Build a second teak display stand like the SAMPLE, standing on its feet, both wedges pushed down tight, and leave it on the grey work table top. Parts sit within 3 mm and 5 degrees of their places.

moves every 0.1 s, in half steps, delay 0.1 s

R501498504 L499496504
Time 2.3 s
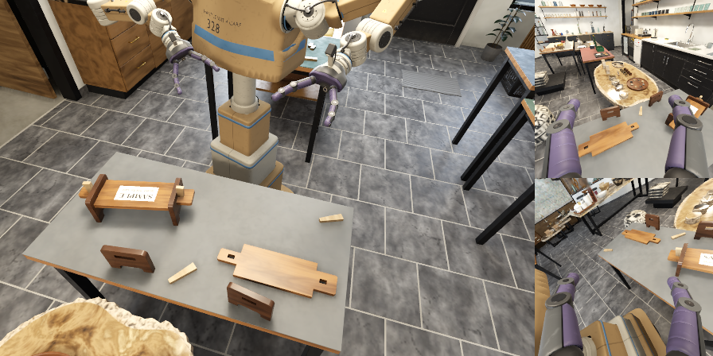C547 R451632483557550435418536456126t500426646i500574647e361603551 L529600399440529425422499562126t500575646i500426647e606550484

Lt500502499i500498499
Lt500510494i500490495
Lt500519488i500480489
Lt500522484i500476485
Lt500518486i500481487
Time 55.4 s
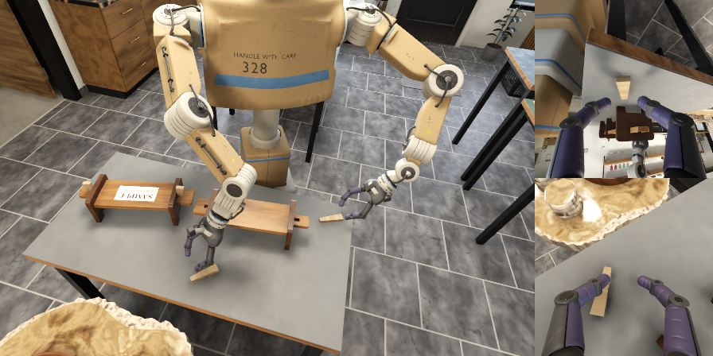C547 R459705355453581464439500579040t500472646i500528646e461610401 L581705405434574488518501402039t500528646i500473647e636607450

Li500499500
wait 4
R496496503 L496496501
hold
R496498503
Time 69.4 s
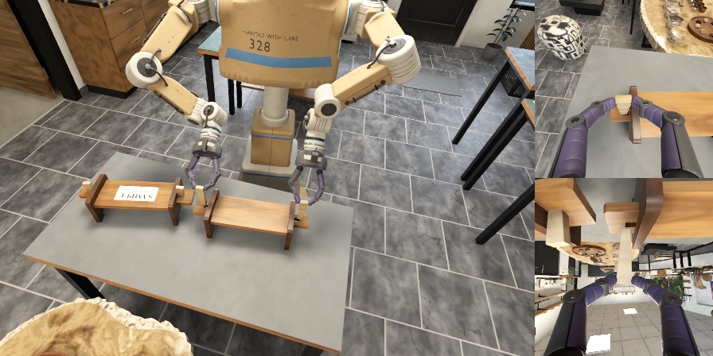C547 R461673401489547412599494484020t500482646i500518646e417614463 L539672389486570430401493514019t500518646i500482646e591584435

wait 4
R503496508
L503498504
R503496508
hold
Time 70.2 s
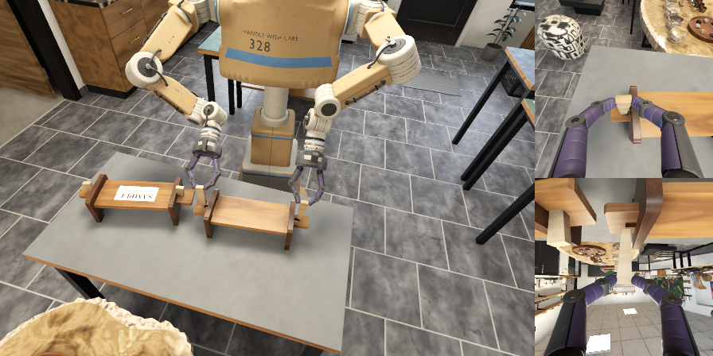C547 R461673401489547412599494484020t500482646i500518646e417614463 L540672389486570430401493514019t500518646i500482646e592584435

hold
R505498505498500500500 L501498504
R509500505496500501500 L499500504498502502500
R511502504496498501500e510516503 L495504505496506503500e510512501
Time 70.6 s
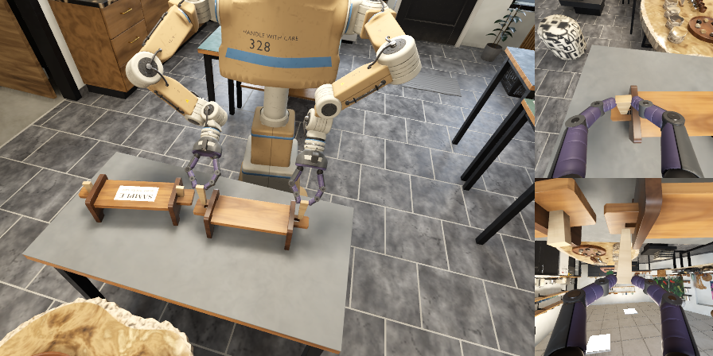C547 R462673401489546412599494484020t500482646i500518646e418614462 L540673389486570430401493513019t500518646i500482646e592584435

R510504503496498501500e507524509 L495508505496506503500
R507508505496498501500e505522509 L497508505e512520500
R507508505e501520510 L499510504498502502500e512522502
R505508505e498520512 L500508502e506516501
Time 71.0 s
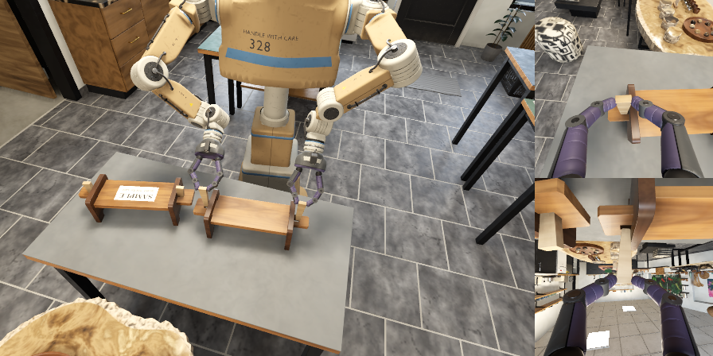C547 R463675401490544411599494486020t500482646i500518646e421617462 L538675389482569429402492517019t500518646i500482646e594587435

R503508504e496520515 L500506502
Re494516513
L501498504
hold
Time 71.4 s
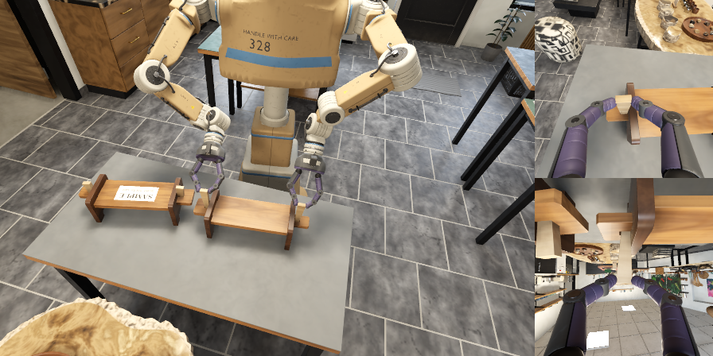C547 R464677401490544411599494486020t500482646i500518646e421621465 L538677389481568429402491517019t500518646i500482646e594589435

R501496504
hold
hold
R501502506 L500502502
R503510506 L500510502
